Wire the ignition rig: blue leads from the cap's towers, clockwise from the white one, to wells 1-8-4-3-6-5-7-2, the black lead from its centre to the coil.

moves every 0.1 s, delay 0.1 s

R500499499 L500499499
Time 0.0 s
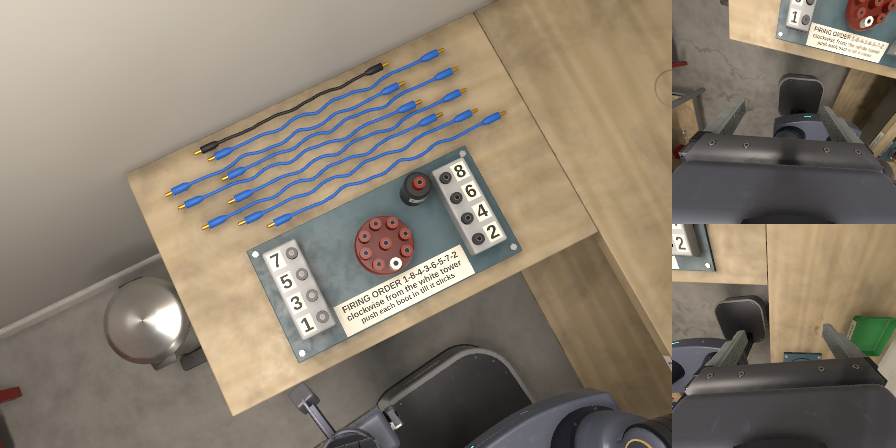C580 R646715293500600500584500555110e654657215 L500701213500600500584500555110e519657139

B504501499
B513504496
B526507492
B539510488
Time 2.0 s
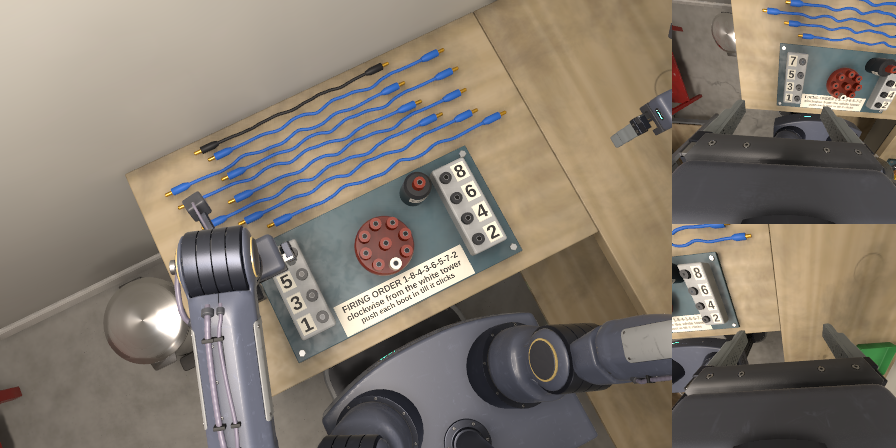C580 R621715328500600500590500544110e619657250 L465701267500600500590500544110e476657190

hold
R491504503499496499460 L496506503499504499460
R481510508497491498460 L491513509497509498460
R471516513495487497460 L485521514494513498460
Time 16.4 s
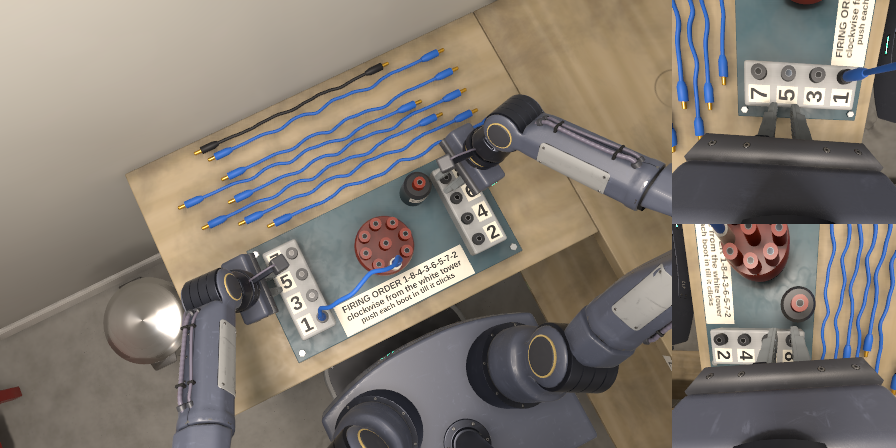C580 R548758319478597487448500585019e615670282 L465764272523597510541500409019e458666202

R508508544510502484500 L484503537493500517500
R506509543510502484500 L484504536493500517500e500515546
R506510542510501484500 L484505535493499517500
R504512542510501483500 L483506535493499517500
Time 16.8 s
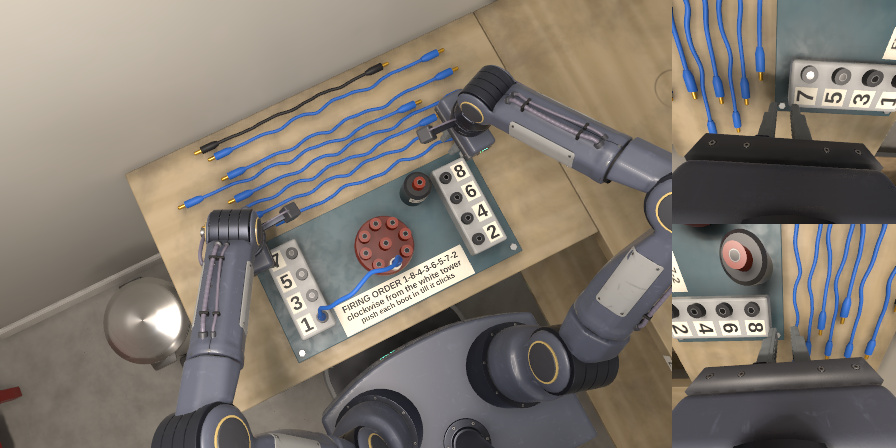C580 R551761339501600501451500587019e604675292 L458765289498600499542500409019e458672222

R504512541509502483500 L484506535492500517500
R503509541509502483500 L484505535492500517500
R504507540509502484500 L485503534493500517500
R504505539510502484500 L485501535493500517500
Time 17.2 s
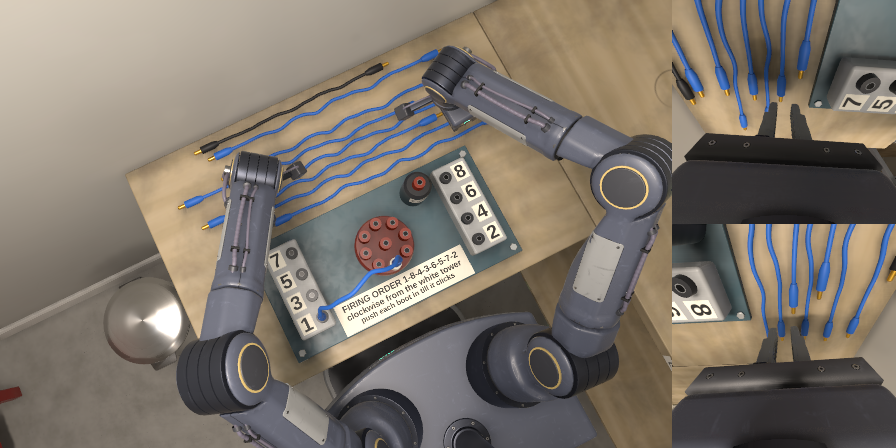C580 R553766357526596513453500588019e590683300 L451768304474596487543499410019e465681242

R504504539509502483500 L486500537492499517500
R503506538509501483500 L487503536492499517500
R503509534508501485500 L488507532493499516500
R503514525506501489500 L492512523495500512500
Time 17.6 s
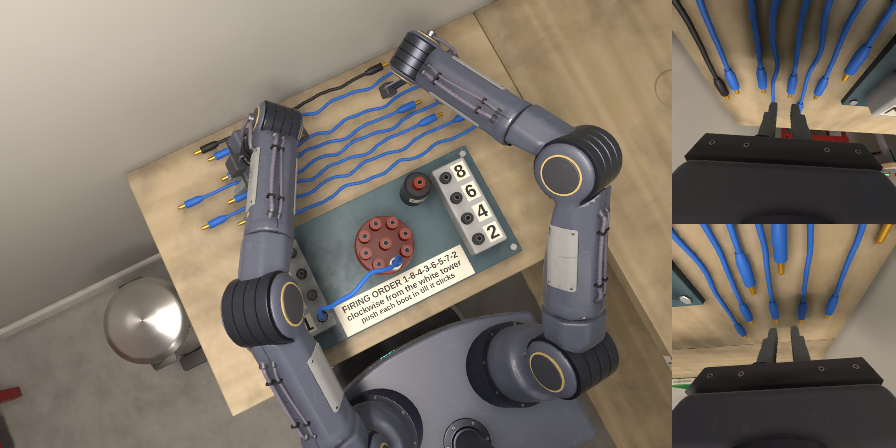C580 R554768372546586523455500589019e579691305 L446769318454586477544499410019e473692257

R502516514503501494500 L496515513497500507500
R501511505 L498510504
hold
hold
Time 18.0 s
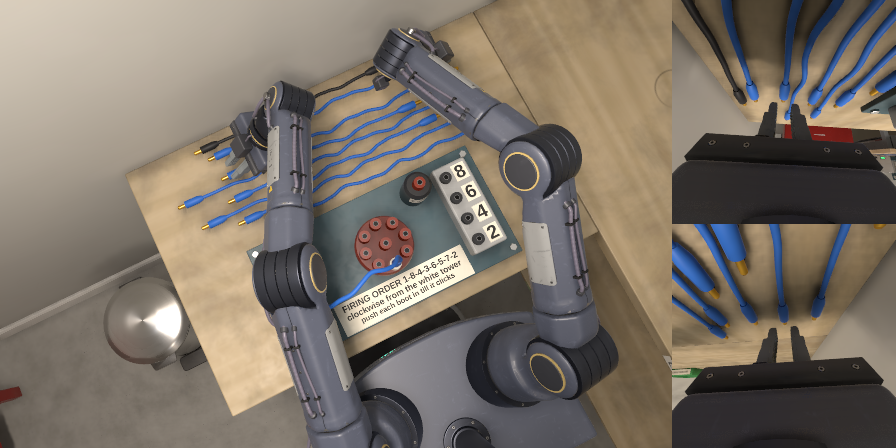C580 R555774380555579526456500590019e571700308 L444774325445578472544499410019e479705266

hold
hold
R500504499501499499500 L498504499501500500500
R499509499 L497509499
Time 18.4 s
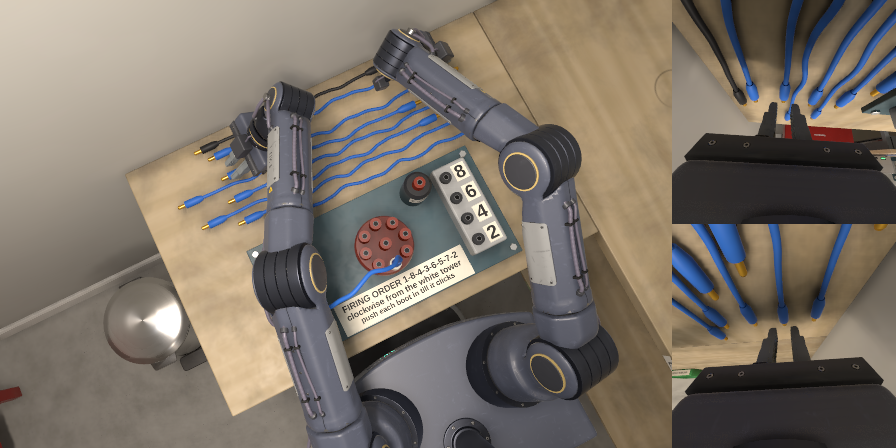C580 R555774380555579527456500590019e571700308 L443774325445579473544500410019e479705266

R499512499 L498512499
R500511499 L499512499
R500508499e501508503 L499508501
R500504498 L498504503
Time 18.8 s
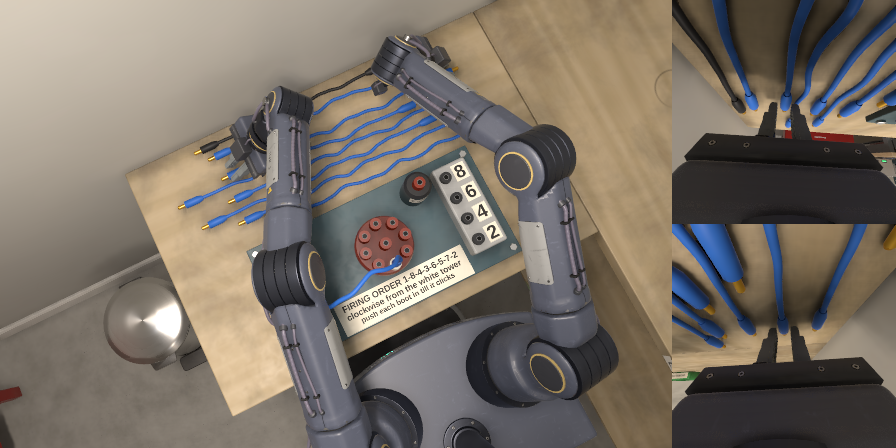C580 R554779380555579528456500590019e570702309 L443779325445579473544500410019e479708267

R501504499 L498504503
R500505499 L499506500
R500504499 L500504499
hold
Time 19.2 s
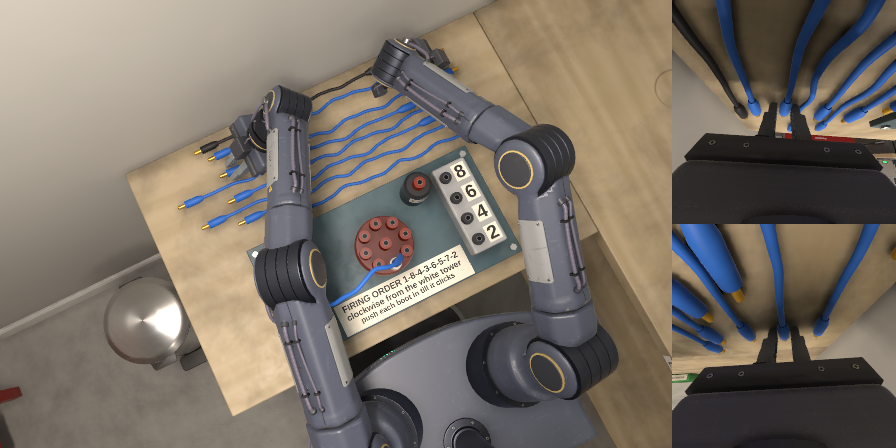C580 R554781380555579528456500590019e570703310 L442781326445579473544500410019e479710268

L500500499
R500500498500500500481 L500500499501501500481
hold
hold
hold
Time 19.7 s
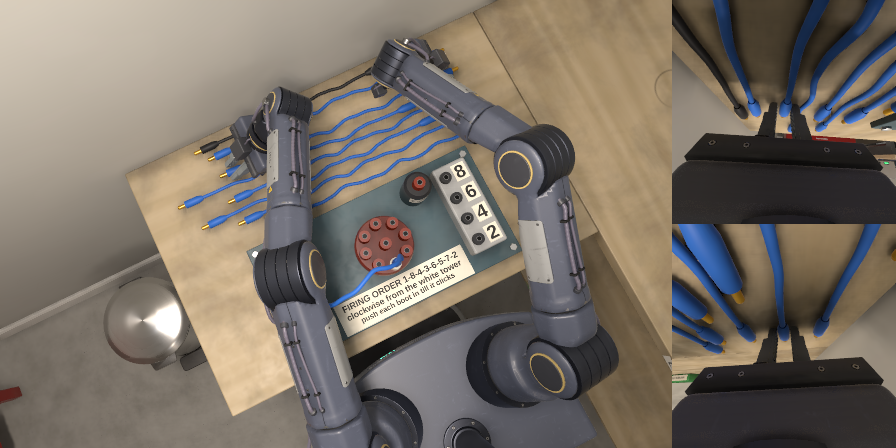C580 R555781380555578528456499590018e570703310 L442781326444579474543501410018e479709267

hold
hold
hold
hold
R500490498498500504500 L501492498502500496500
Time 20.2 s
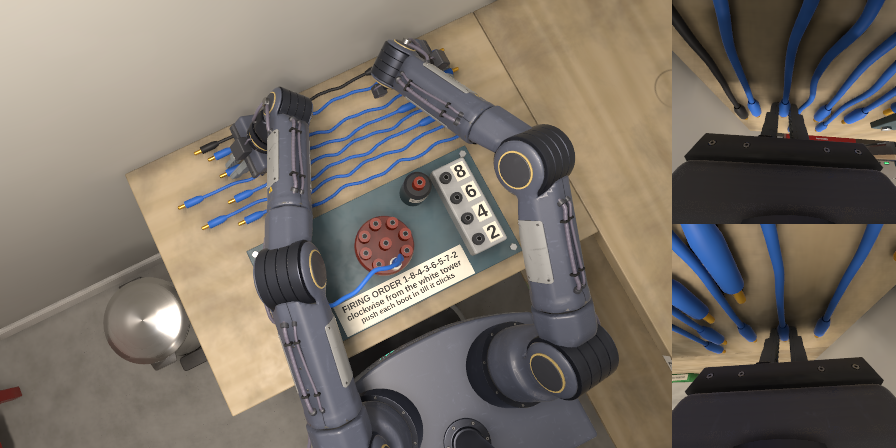C580 R555781379556578528456500590014e570704310 L442781326444579474543501410014e479710267

R501480496496500508500 L502483497504501491500
R507470490495502512500 L506475493506502487500
R512468483494504513500 L510476490507504485500
R516470476494506514500 L514481486507505484500
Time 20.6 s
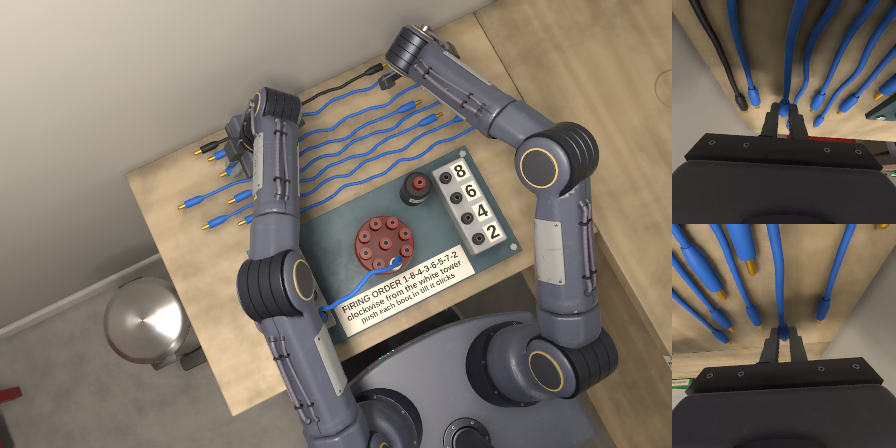C580 R556773377545586522457499590014e577697308 L444774325455587480541501409014e475702263

R517476471494508514500 L518487484506506484500
R518482468494508514500 L522490483506507483500
R516487468495507514500 L525491483506508483500
R513492469495506515500 L526491484505508483500
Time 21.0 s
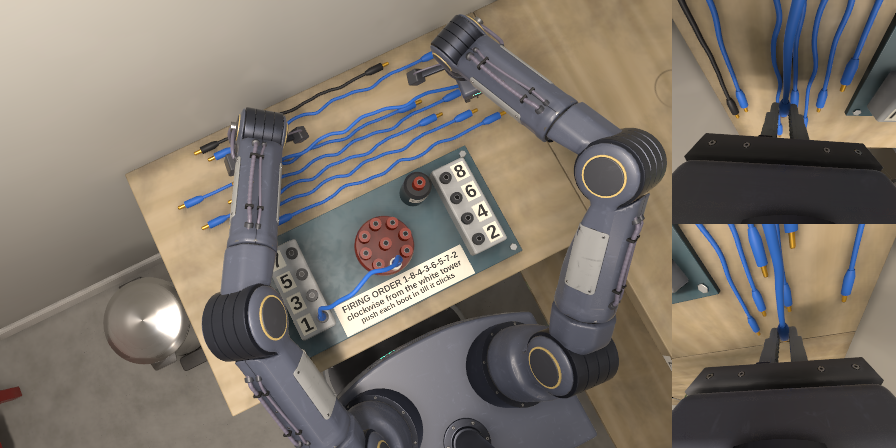C580 R564763363526596510468499595014e597682300 L453768318479598494531501405014e464686247

R510494470495505515500 L527490485504508483500e481491477
R508496470495504516500 L528490486504508483500
R506497470495503516500 L529490487504508483500
R505499469495502516500e530491480 L531490488503508483500
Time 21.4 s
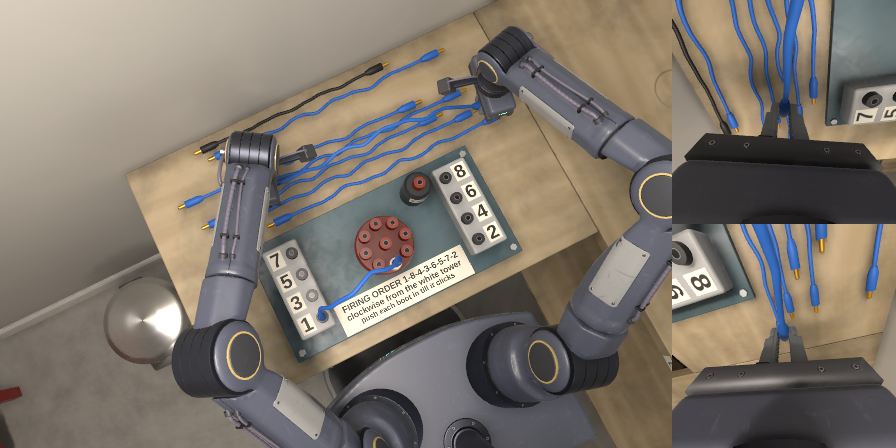C580 R568761351504600502474499597014e610675291 L465764312503600501519500402014e457682237

R503499467495501516500 L533490488503509483500
R501499466496500516500 L535492489502510484500
R499498466496499515500 L535492490501511485500
R498498465496497515500 L537493490500512485500
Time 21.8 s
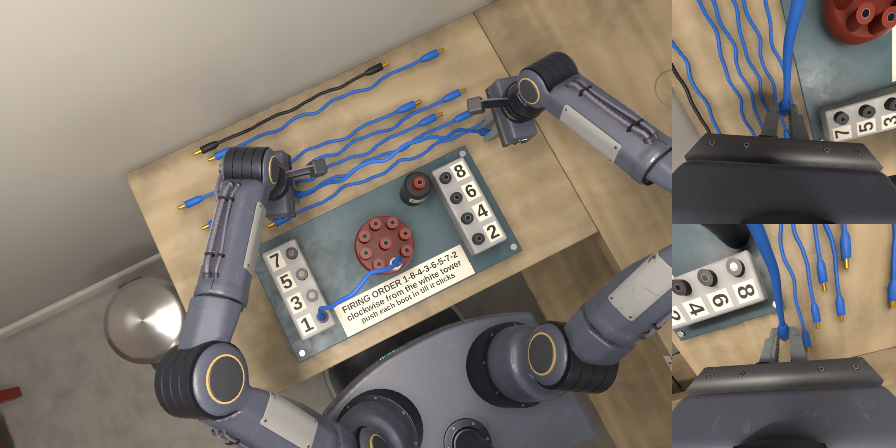C580 R569761337480598496475499597014e621671280 L480761308527596502505500400014e453682232

R496498464496496515500 L538493490500513486500
R496497463495496514500 L538493489499513486500
R496496463495495513500 L539492488499513487500
R496494463495495513500 L539492486498514487500
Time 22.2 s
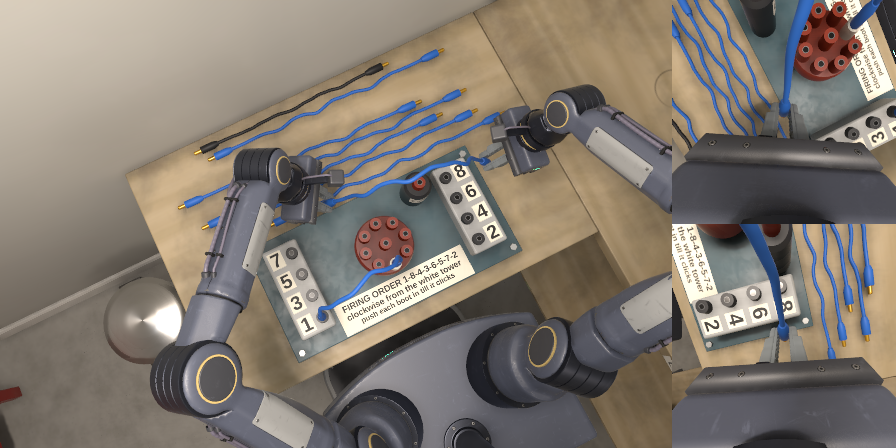C580 R567760324463592489470500595014e625668273 L494758304543590495488500401014e451685233

R496493463495495514500 L538490484497514487500
R496492464495495514500 L536490482497513487500
R496492464495495514500 L536489479496514488500
R497491465494495513500 L534489477495514488500
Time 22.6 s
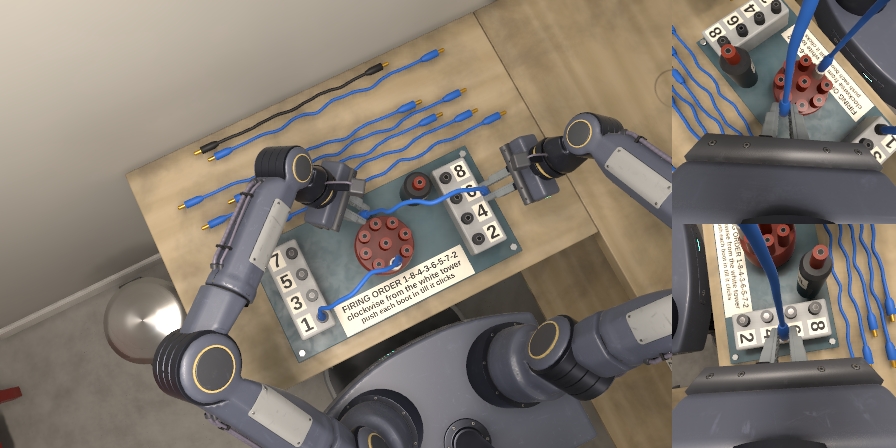C580 R565758308447582480463499593014e627665264 L510754298557580482468501405014e450688236

R498492465494495513500 L534489475495514488500
R499495466494496513500 L532492474494513488500
R499500469494496512500 L529497474494512489500
R500508477495497509500 L521506480496509492500
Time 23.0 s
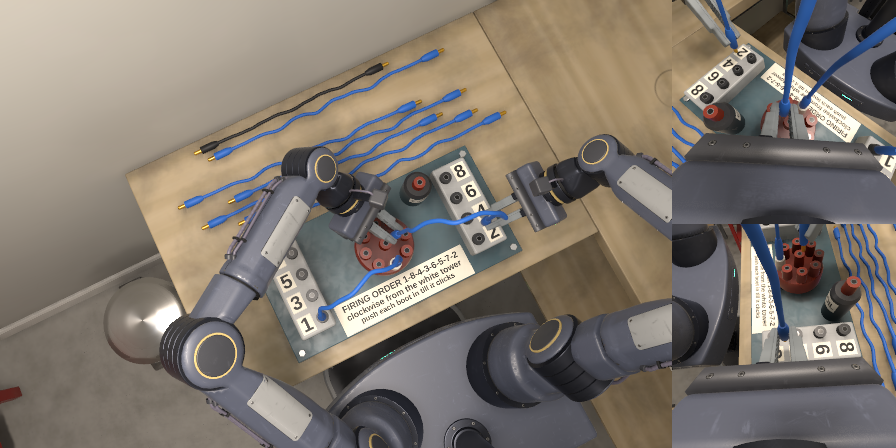C580 R565755293432567468457500590014e627663259 L526751286565566461448500415014e451694242

R500513487497498506500 L512512488497505496500
R500510493 L505510494
hold
hold
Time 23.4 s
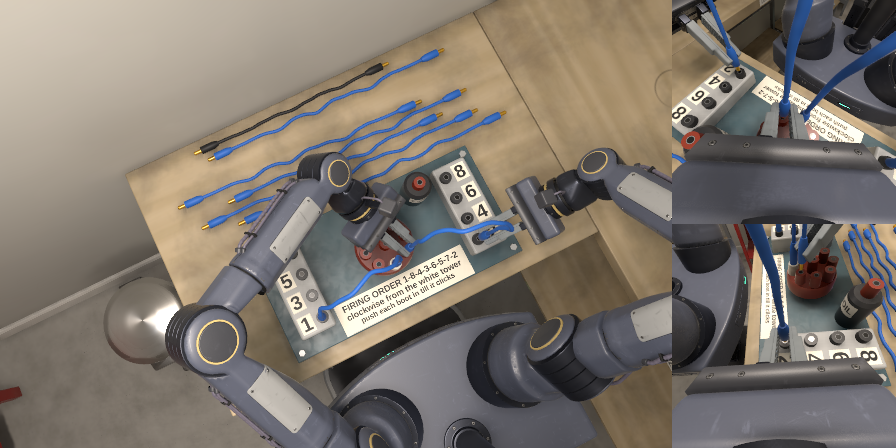C580 R564759289429562465455500589014e630665262 L529755283565562456444500417014e451697245

hold
hold
hold
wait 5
R499500499500501500500 L500500499500500499500
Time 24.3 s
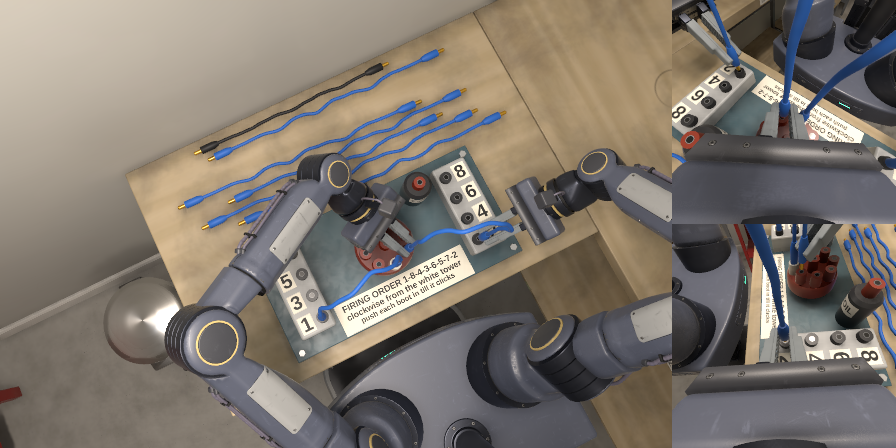C580 R565759289430562465455500590014e630665262 L529754283565562457444500417014e450697244

R499500500499501501500 L500501500499500498500
R499502500 L500503500
R500504499 L500505499
R500505498 L500506498
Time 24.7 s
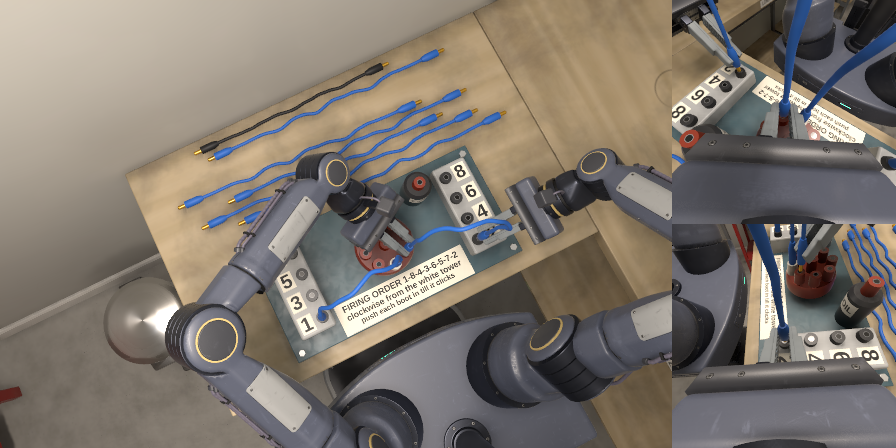C580 R564760290429561465456500590014e631666263 L529756283566561456444500417014e450699245

R500505499 L500505498
R500503499 L500504499
hold
hold
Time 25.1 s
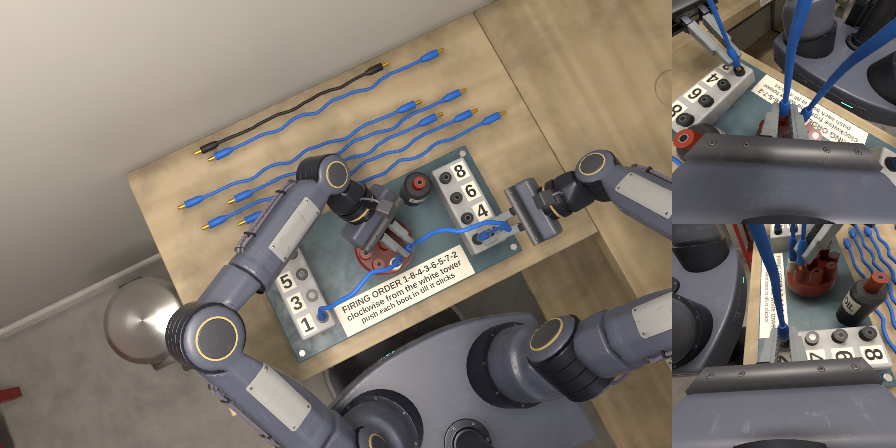C580 R564762289429561465456500590014e632667265 L529757283566560456444500417014e450700246

hold
R499506499 L500506499
R499511499 L500511499
R499513499 L500513499
R499515499 L500515499
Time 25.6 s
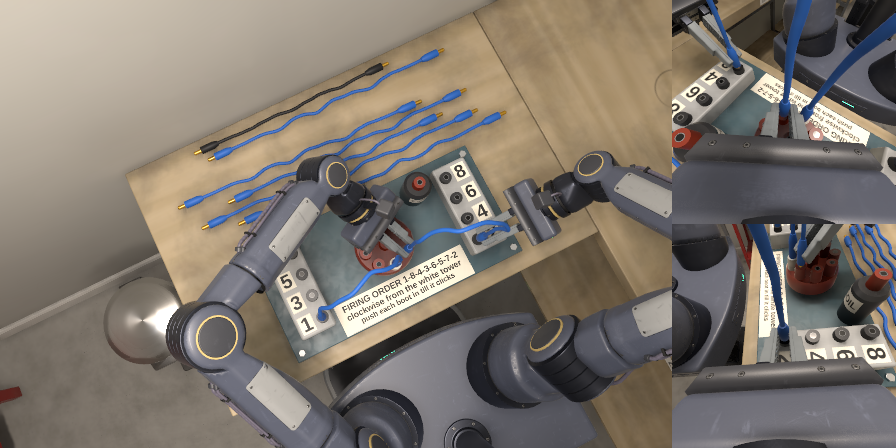C580 R564763289428560465456500590014e633669267 L529759283567560456444500417014e450701246

R499512499 L500512499
L500511499
R499507499 L500507499501500502500
R499503499 L500503499
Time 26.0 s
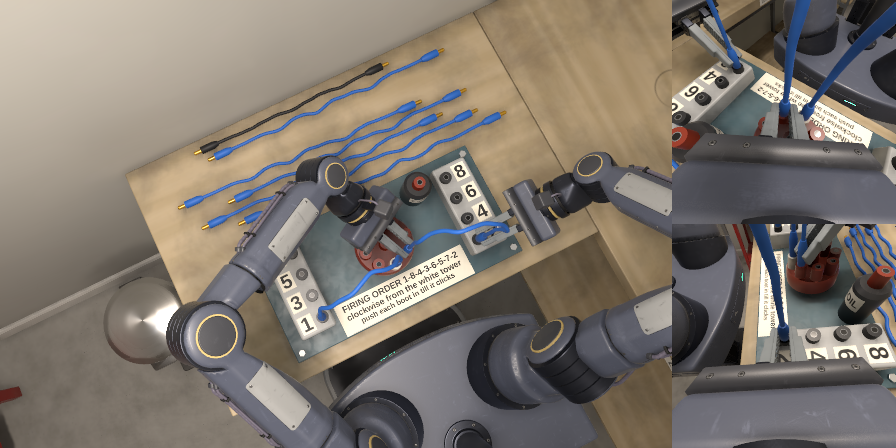C580 R564764289428559465456500590014e634670268 L529760283567559456444501417014e449702247

R499500499 L500500499
R499498499 L500498499
R500497499
hold
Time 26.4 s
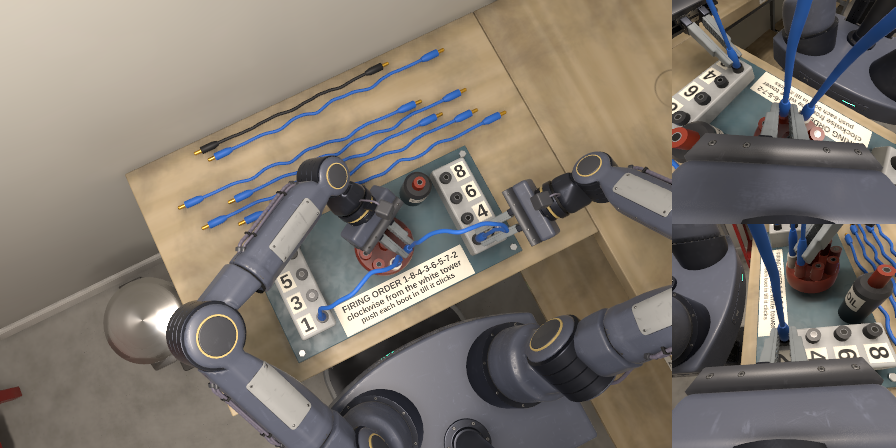C580 R564764289429561465456501590014e633669266 L529760283566561456444500417014e450701246

hold
R500497499500500500510 L499498499500500500510
R500497499500500501505 L499498499500500500505
hold
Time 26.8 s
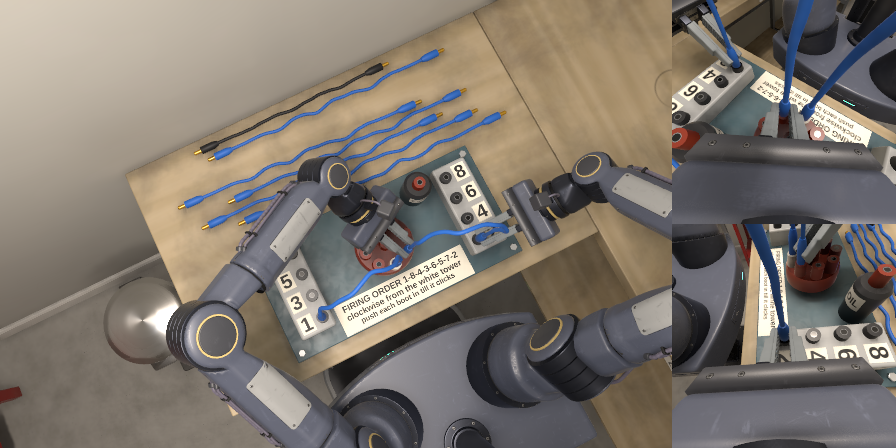C580 R564764289429561465456501590014e632669266 L529760283566561456444500417014e450701246

hold
hold
hold
R504498501501500498500 L495498503501499501500
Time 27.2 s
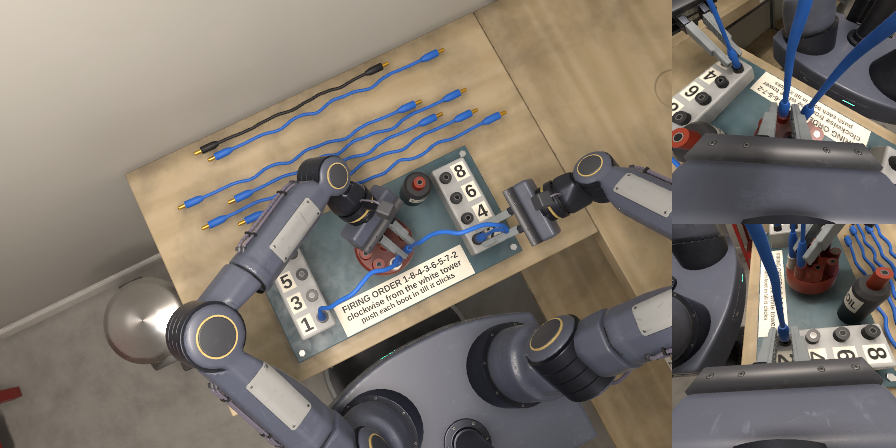C580 R564764289429561465456500590019e633668266 L529759283566561456444500417019e450700246

R513494504502500496500 L486494508502498503500
R519492508504499493500 L477493512504496506500
R520495510506499489500 L471496515506493510500
R516498511507499486500 L470501516507491513533
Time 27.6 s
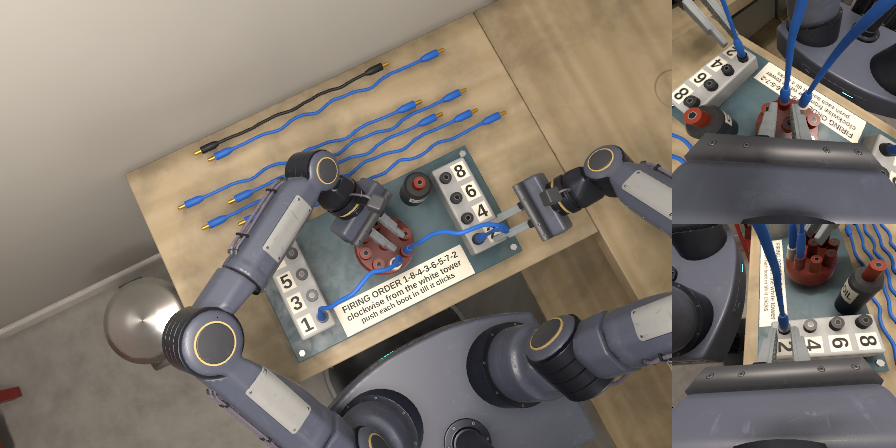C580 R570761292434567467456500590019e630665262 L523757287564567462448500415019e449698244

R512500514507499485500 L469503516508491514500
R508500518507499485500 L469503515507491515500
R503499521508500485500 L469502514507490515500
R499496525508500485500 L468502513506490515500
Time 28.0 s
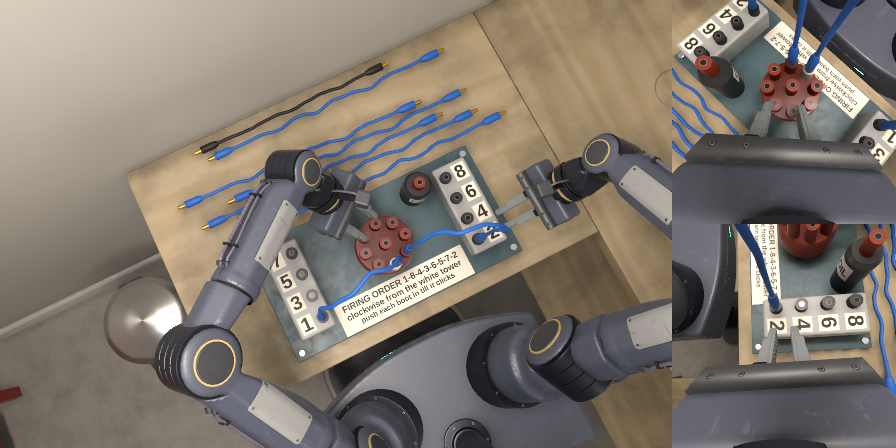C580 R575761300453585476454500589019e625662258 L508758295550584479462500408050e451688237

R495495529508500485500 L466502512506490515500
R493496533508500485500 L465502512505490516500
R492497535508500485500 L464502511504490516500
R491499535508500486521e499513530 L465502511504490515500
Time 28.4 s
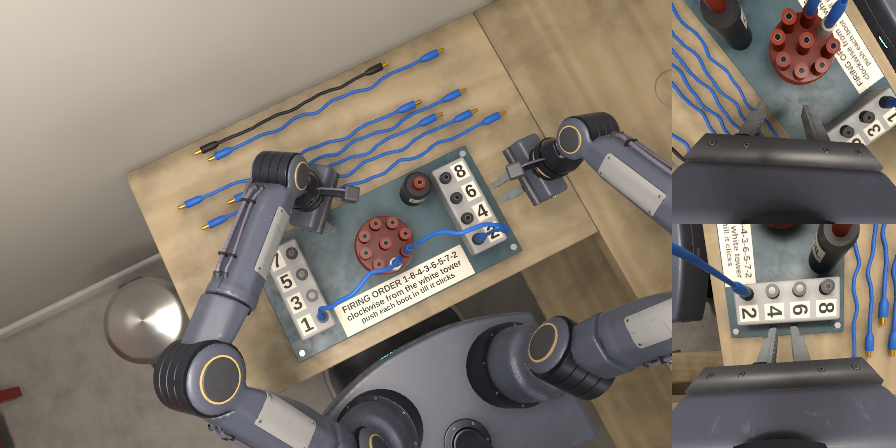C580 R573760312470594485454500589019e625663263 L495759300535593491474500403052e452684233

R490500537508500486500 L465503510504490516500
R490503539508499486500 L465505509503490517500
R491506540508499485500 L465507508502490517500
R492509539508498486500 L465509507501490516500
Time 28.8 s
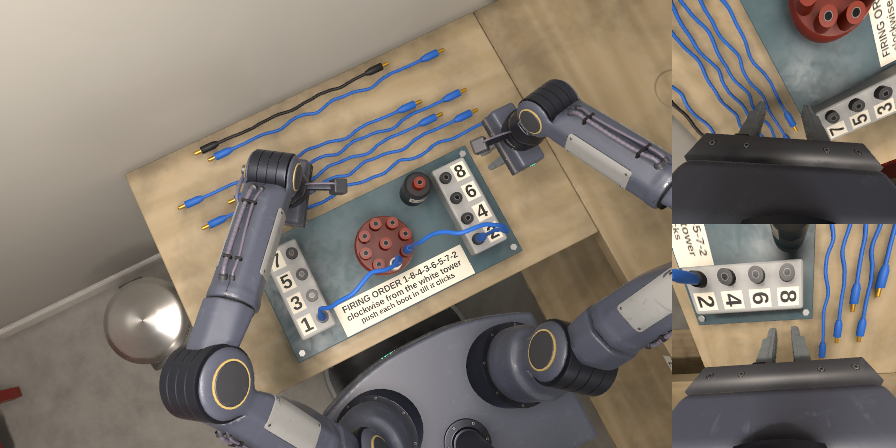C580 R568761331493600496453500588034e620671280 L478762305510600499491500400052e457679232

R492510539508498486500 L466510507501490516500
R492511539508498486500 L467511508501490516500
R491511539508499486500 L468510509500490516500
R490510539508499487500 L469509511499490516500
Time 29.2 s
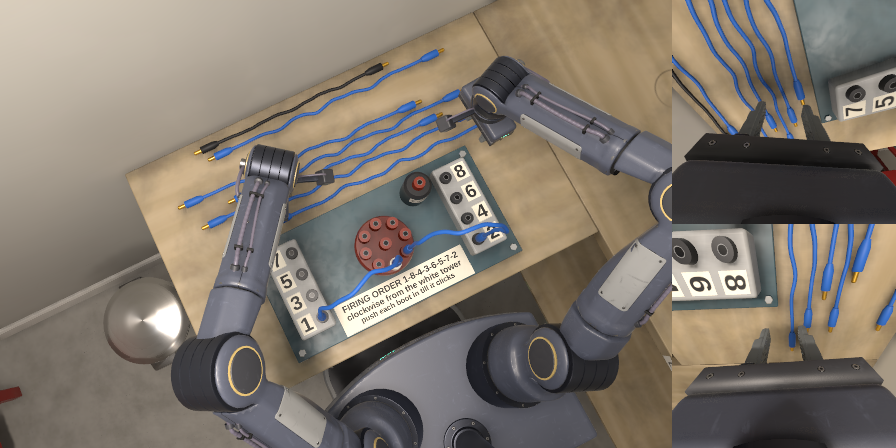C580 R564766348514599507451500587040e609678294 L463766309487599499506500400052e460680237

R489509538508499487500 L470507513498490516500
R488507539508500487500 L472505516498489516500
R486504539508501487500 L473503519497488516500
R485500539507502487500 L475501522497489515500
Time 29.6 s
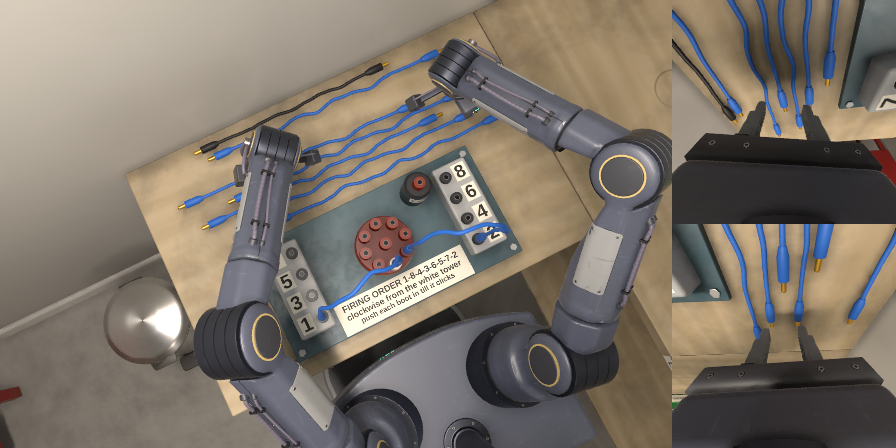C580 R559769365532593518451500587040e594687304 L451769316465593492522500402052e466686248

R483499539507502487500 L475500525496489515500
R484500536507502488500 L477500524496489514500
R485501532506502489500 L481502523496490512500
R486503528505502490500 L484504521496491510500
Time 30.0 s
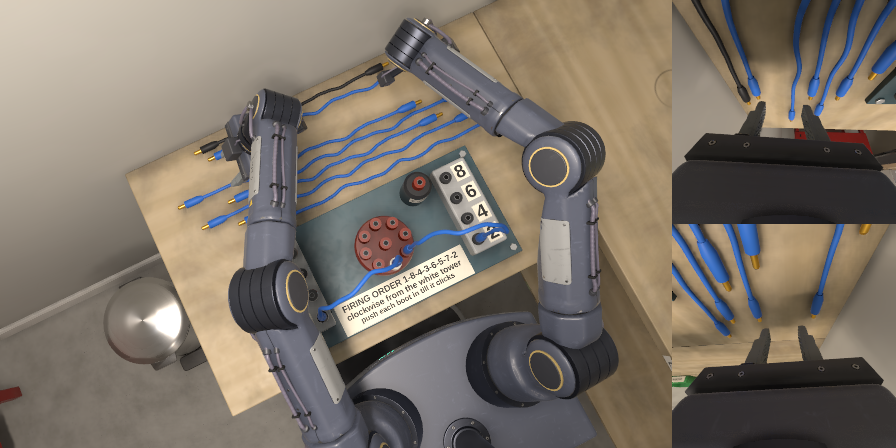C580 R552769381549584524454500589040e574701309 L442770327450584480537500407052e475701262

R490509520504502493500 L488509516497493508500
R494513512503501495500 L493513510499496505500
R498509505 L497509504500498503500
hold
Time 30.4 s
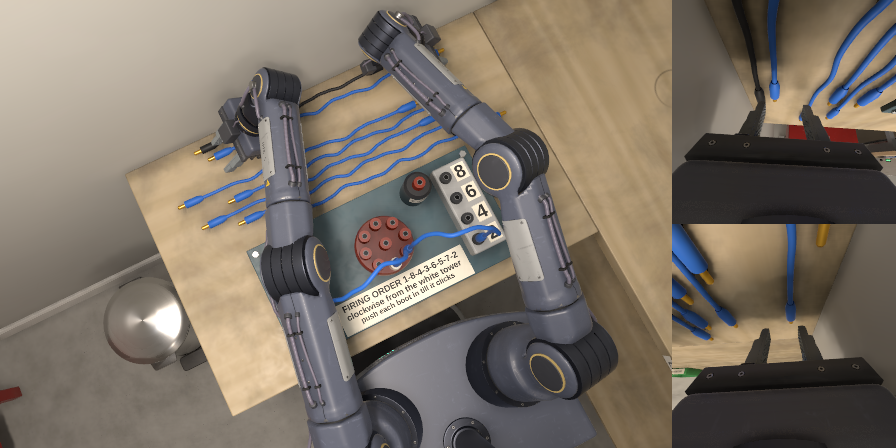C580 R548774388556579526456501590040e564712311 L438774332446579473544500410052e480716270

hold
L500499498
hold
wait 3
L500499497
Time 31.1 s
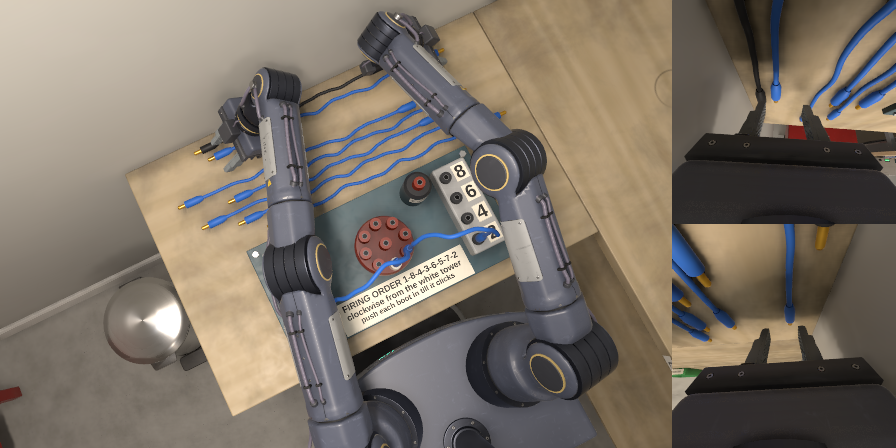C580 R549774388555579527456500590040e564713311 L438774332445579473544500410052e481719271

hold
L500499497
hold
hold
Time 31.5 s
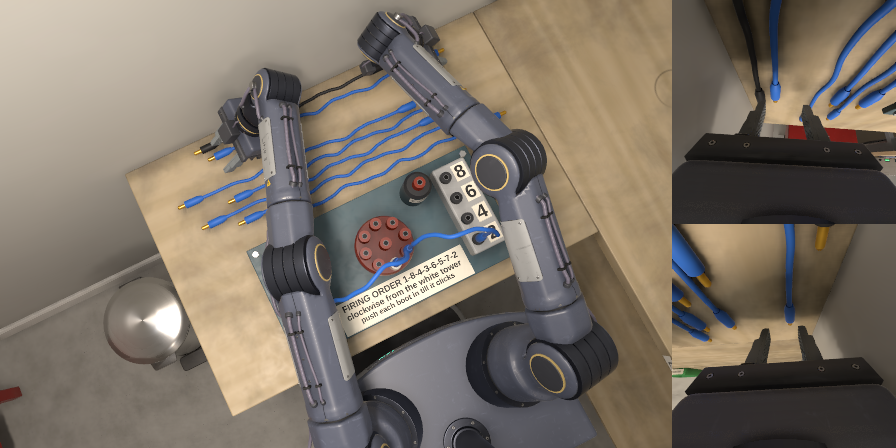C580 R549774388555579527456500590040e564713311 L438774332445579473544500410052e481718270

R500504499501500500500 L500503497
R499508499 L499508496
R499511499 L499511496
R500511499 L500511497
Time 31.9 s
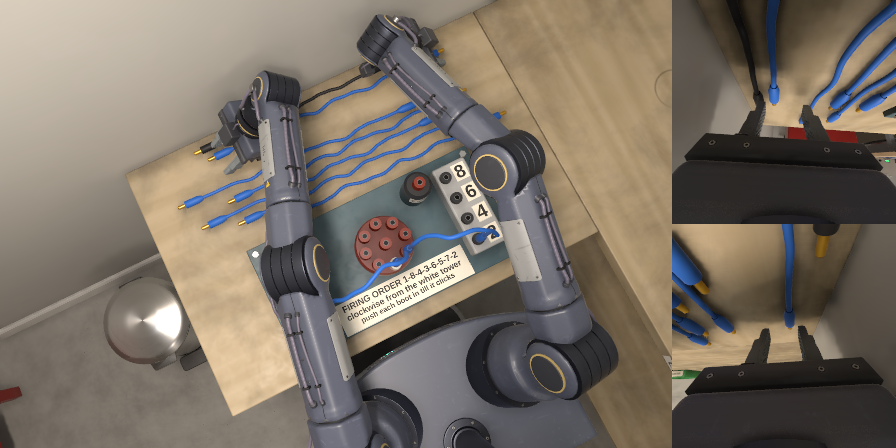C580 R548777388555579527456500590040e563714311 L437777331445579473544500410052e480718270

R501507499 L502507496
R501504498 L503504495
R501504498 L502503496
R501506499 L501506497
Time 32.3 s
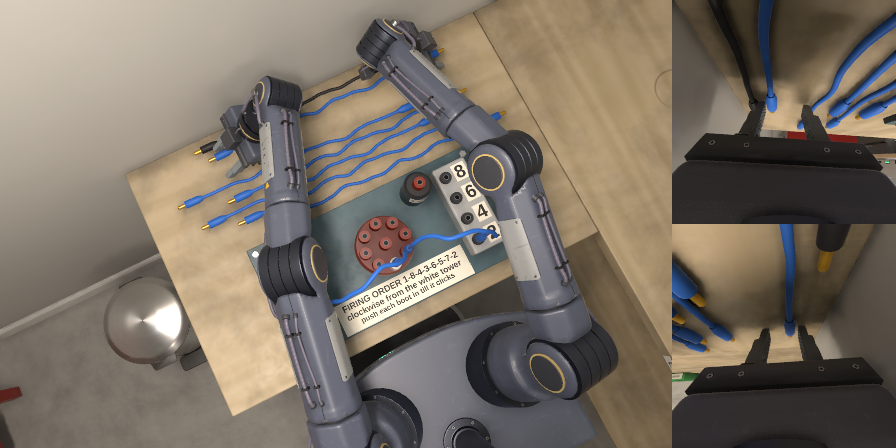C580 R548780388555579527456500590040e563715311 L438780331445579473544500410052e479717270

R500504499 L500505498
hold
R500499498
R500499498500500501460 L500500498500500500460
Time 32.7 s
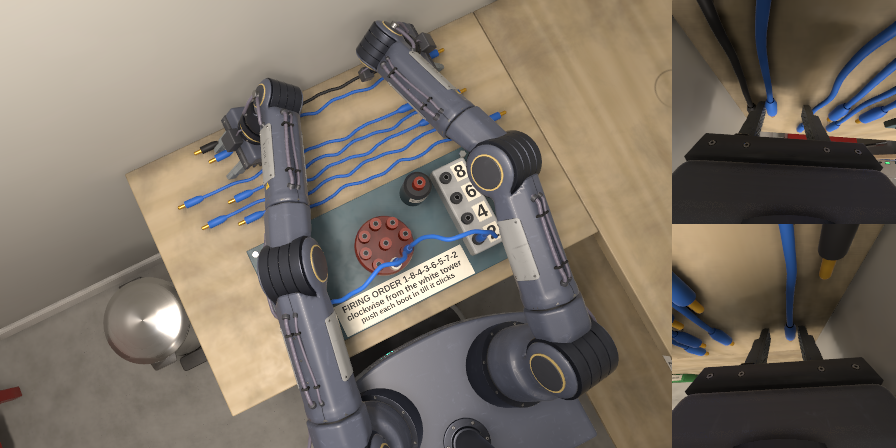C580 R548781388555579527456500590040e563716312 L438781330445579473544500410052e479717270

R501499499 L500500498500500500460
R501499499 L500500498500500500460
hold
L500500498500500500461
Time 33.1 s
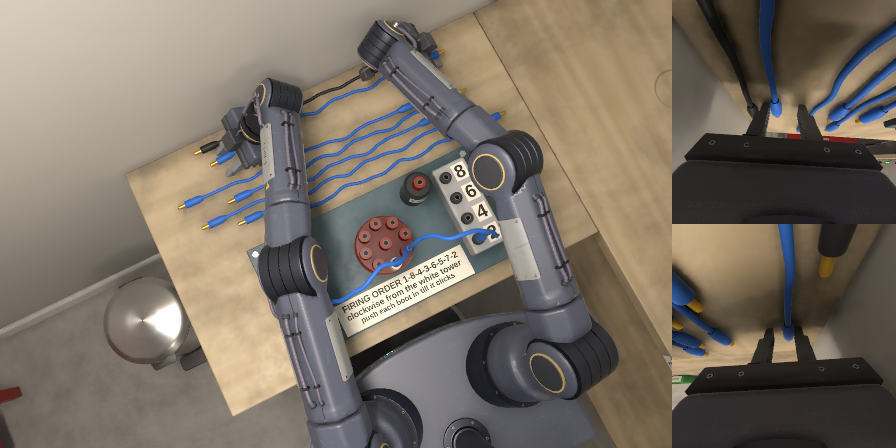C580 R548781388555579527456499590015e563716312 L438781330445579473544500410025e479717270

hold
hold
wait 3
R500490497499500503500 L501491497502500496500
R500480493497500507500e516485501 L501482494504500492500
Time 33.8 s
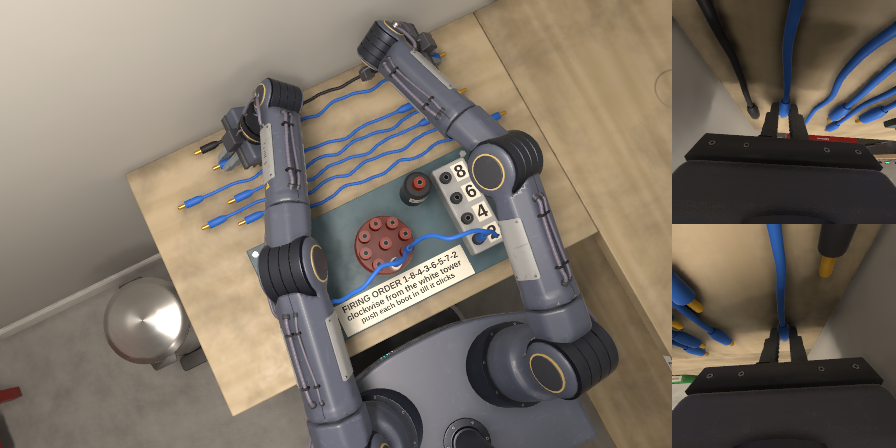C580 R548781388555579527456500590014e563716312 L438781330445579473544500410014e479717270

R503470484494500512500 L503475486506500488500e475464479
R505466474492499515500 L505476476507500485500
R505467464492499516500 L507480467508499484500
R503471456492499517500 L509486462508499483500
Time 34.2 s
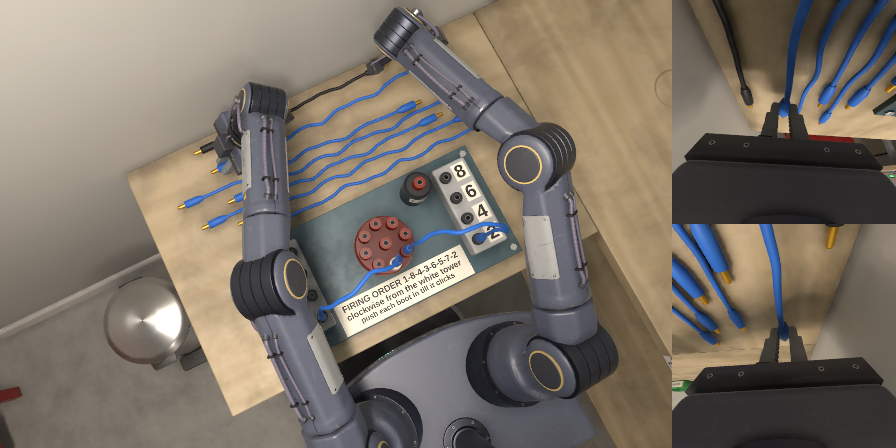C580 R549771382542588521455500589014e575704311 L439773325458588479544500410014e470702261

R499477454491499517500 L510491463508499483500
R495482457491499516500 L510494470508499483500
R491485460491500517500 L509495476508499483500
R489487463491500517500 L509494481508499483500
